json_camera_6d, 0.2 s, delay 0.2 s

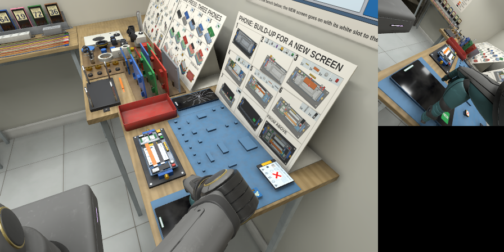R 14 180 519, 5 74 67, -38 -60 70, 57, tips 13 -8 104, 13 85 105, 5 36 63. Base. Camera 508, -5 -75 -66
{"arm": {"position": [0.014, 0.180, 0.519], "rotation": [-0.922, 0.293, -0.253, -0.384, -0.602, 0.700], "gripper": 0.057, "thumb": [0.013, -0.008, 0.104], "index": [0.013, 0.085, 0.105], "middle": [0.005, 0.036, 0.063]}, "base": [0.000, 0.000, 0.000]}

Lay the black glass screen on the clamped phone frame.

{"arm": {"position": [0.015, 0.182, 0.519], "rotation": [-0.921, 0.294, -0.255, -0.385, -0.596, 0.704], "gripper": 0.056, "thumb": [0.013, -0.008, 0.104], "index": [0.013, 0.086, 0.105], "middle": [0.005, 0.036, 0.062]}, "base": [0.000, 0.000, 0.000]}
